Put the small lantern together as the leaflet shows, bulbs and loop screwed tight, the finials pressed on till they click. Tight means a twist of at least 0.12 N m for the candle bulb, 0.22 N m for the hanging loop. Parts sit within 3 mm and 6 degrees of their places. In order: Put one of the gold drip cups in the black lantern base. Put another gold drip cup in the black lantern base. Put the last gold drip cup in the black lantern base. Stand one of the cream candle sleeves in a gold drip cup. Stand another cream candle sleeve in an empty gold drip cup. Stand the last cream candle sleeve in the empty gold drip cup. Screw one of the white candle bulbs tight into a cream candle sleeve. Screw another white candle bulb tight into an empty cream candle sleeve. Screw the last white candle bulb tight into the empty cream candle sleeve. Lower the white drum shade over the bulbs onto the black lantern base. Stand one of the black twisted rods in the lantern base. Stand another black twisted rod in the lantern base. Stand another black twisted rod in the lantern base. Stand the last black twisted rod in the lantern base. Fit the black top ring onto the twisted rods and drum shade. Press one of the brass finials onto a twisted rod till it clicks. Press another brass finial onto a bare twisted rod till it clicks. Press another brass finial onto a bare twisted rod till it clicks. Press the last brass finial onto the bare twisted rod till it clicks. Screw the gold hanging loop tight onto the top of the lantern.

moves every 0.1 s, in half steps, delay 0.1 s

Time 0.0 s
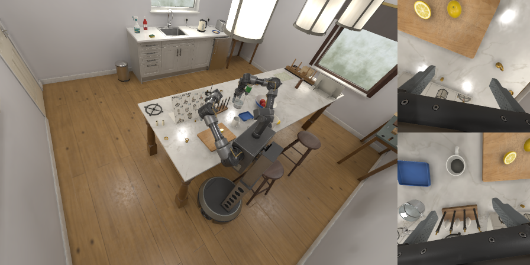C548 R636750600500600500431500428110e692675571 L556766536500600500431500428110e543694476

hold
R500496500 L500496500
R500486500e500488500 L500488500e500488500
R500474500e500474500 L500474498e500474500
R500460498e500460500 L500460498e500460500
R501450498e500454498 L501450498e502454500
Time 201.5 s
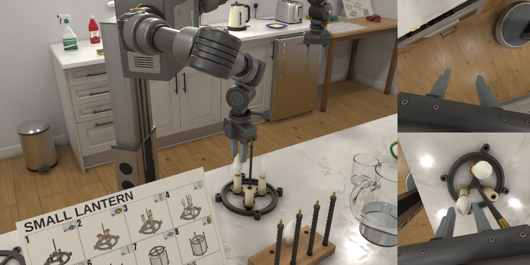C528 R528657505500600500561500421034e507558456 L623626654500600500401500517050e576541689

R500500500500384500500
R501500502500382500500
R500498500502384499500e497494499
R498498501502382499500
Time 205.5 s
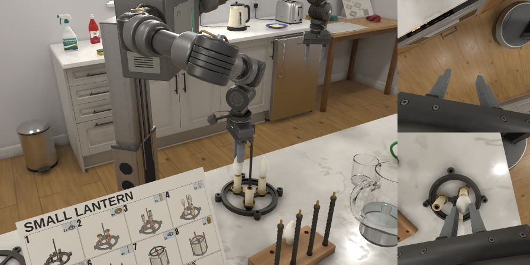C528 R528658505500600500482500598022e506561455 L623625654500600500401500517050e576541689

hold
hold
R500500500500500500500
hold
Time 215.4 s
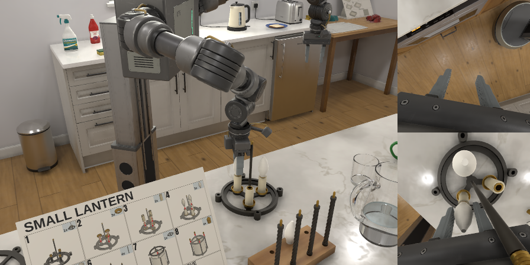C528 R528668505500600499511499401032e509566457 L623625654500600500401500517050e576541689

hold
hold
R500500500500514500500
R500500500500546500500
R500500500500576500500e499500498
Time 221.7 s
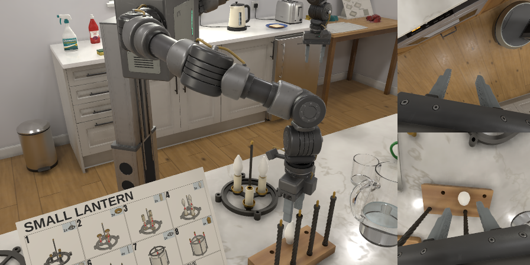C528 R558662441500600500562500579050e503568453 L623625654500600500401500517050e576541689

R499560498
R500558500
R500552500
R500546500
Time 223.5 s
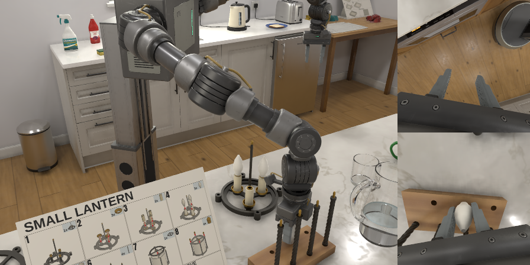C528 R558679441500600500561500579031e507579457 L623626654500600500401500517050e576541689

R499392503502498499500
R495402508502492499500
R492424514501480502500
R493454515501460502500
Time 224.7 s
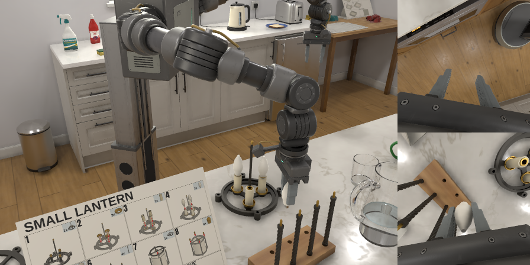C528 R555653448500600500478500598031e499557451 L623625654500600500401500517050e576541689

R488498519500424500500
R488498519500424500500
R490498519500426500500
R491498521501424502500
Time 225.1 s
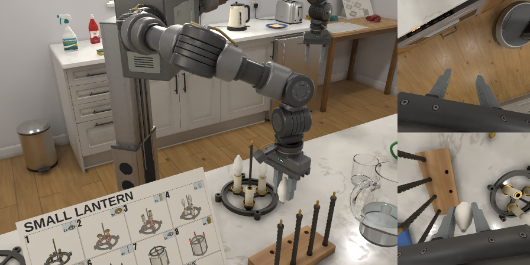C528 R553653452500600500433500574031e498555450 L623626654500600500401500517050e576541689

R491498521501424502500
R491498521502424499500e495500498
R489500521502424499500e489508493
R488500519500424500500e492506495
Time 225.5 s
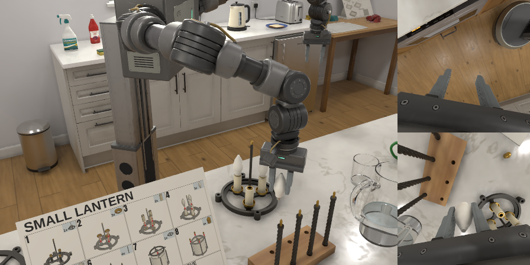C528 R551652456500600500405500531031e498553450 L623626654500600500401500517050e576541689

R490498519500424500500
R491496521500424500500
R490498523500424500500
R490498523500424500500e492506495
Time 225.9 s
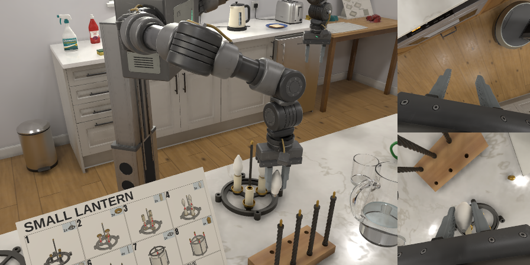C528 R549652460500600500402500480031e496553449 L623625654500600500401500517050e576541689

R491498521502424499500e492506495
R490500519502426499500e495494498
R490500519500424500500e501486502
R489498521500424500500e501492502
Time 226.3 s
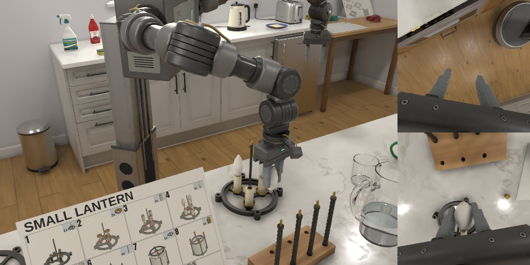C528 R547652464500600500425500434031e495553449 L623625654500600500401500517050e576541689

R491496521500424500500e494508496
R491498521500424500500e494504496
R488500519500424500500
R489500521500424500500
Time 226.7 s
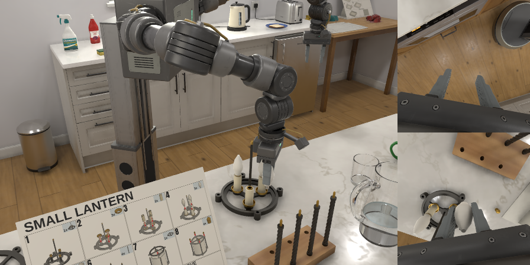C528 R545652468500600500468500405031e495553449 L623625654500600500401500517050e576541689

R489498521500424500500
R491498521500424500500
R491498521502424499500e494506496
R491498521502426499500e494508496
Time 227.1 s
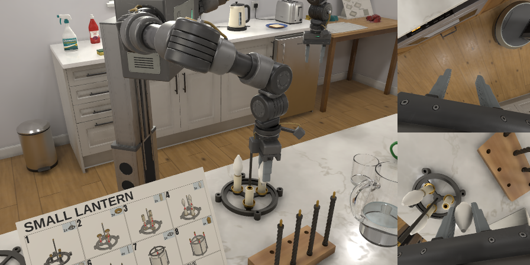C528 R543652472500600499520499402031e495552449 L623625654500600500401500517050e576541689

R488500519501426502500
R490500519500424500500
R491498521500424500500
R491498521500424500500
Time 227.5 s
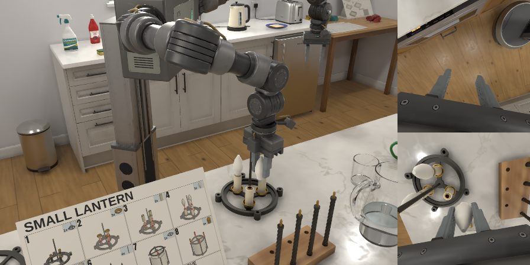C528 R541652476500600500565500424031e495552449 L623625654500600500401500517050e576541689

R489498521500424500500e503508501
R488498519500424500500
R488500519502424499500
R490500519500426500500
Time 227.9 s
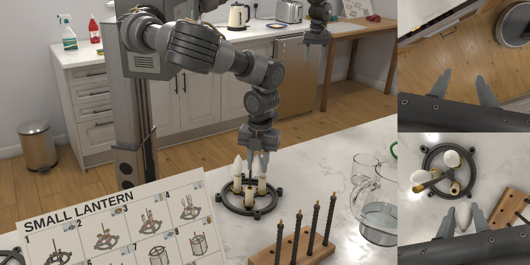C528 R539651480500600500594500467031e495553449 L623625654500600500401500517050e576541689

R492502518500424500500
R493502515500426500500
R493506515501430502500
R492510514500440500500
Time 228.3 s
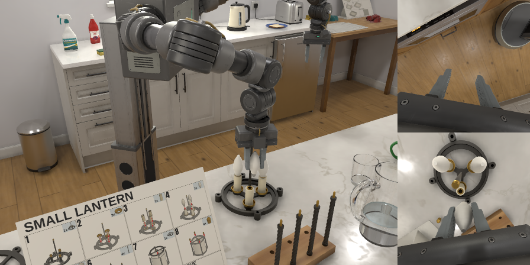C528 R537652483500600500598500518031e496552449 L623626654500600500401500517050e576541689

R494516513500454500500
R493532511500472500500e513514506
R495546508e515522507
R497536503
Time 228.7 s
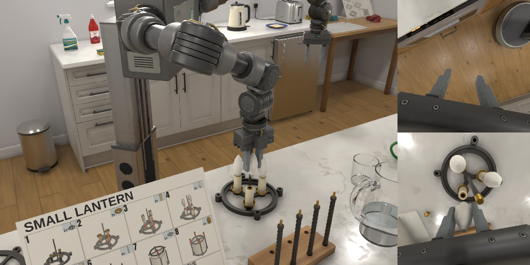C528 R536655486500600500587500549031e498554450 L623625654500600500401500517050e576541689

R500516500
hold
hold
hold
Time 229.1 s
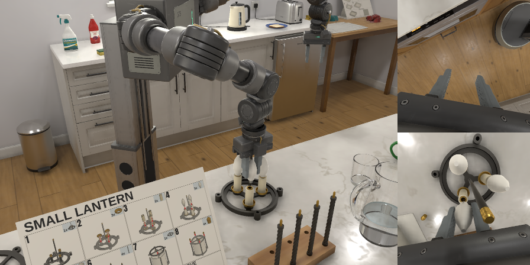C528 R536660486500600500587500550031e499556451 L624626654500600500401500517050e576541689

hold
R501500502
R500504500
R498508501
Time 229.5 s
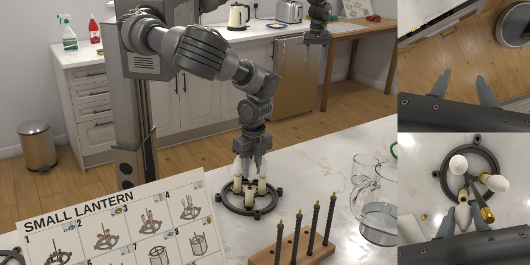C528 R536660486500600500587500549031e499556451 L623626654500600500401500517050e576541689

R498510501
R498510501
R500510500
R500512500498500501500
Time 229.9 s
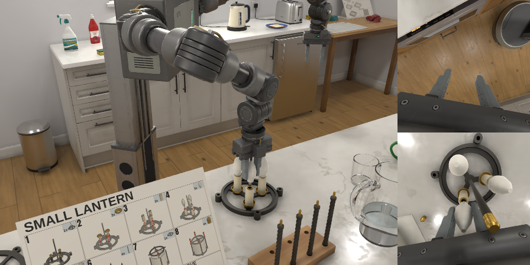C528 R536662486500600500587500549031e500558451 L623625654500600500401500517050e576541689

R500512500
R500510500
R499510498
R499510498
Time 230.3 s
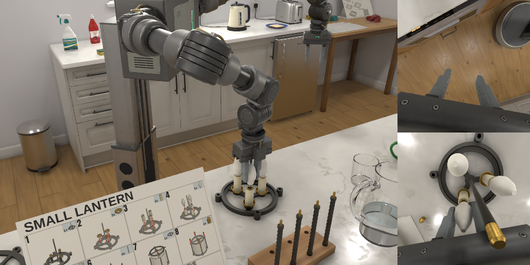C528 R536664486499600499587501549031e501559452 L623626654500600500401500517050e576541689

R498510501
R498510501
hold
hold
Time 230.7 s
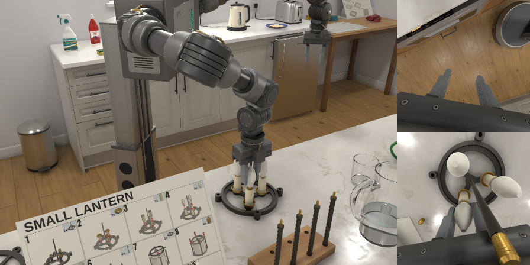C528 R535666486499600499587501549031e501561452 L623625654500600500401500517050e576541689

R500500500
hold
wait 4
R502500499500518500500
R502502499500554500500
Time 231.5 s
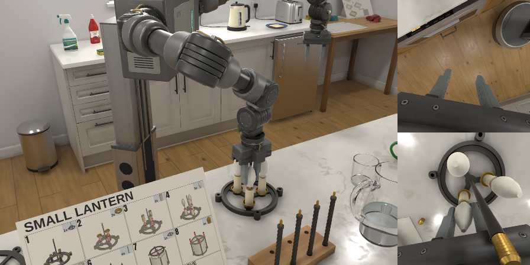C528 R535666486499600499587501549031e501561452 L623625654500600500401500517050e576541689

R500504500500586500500
R500504500500600500500
R500502500500604500500
R500502500500604500500
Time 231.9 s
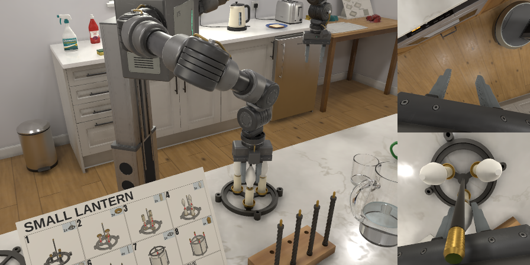C528 R535666486499600500600501495031e500563451 L623625654500600500401500517050e576541689

R500504500500604500500
R500502500500604500500
R500502500500586500500
R500502500500550500500
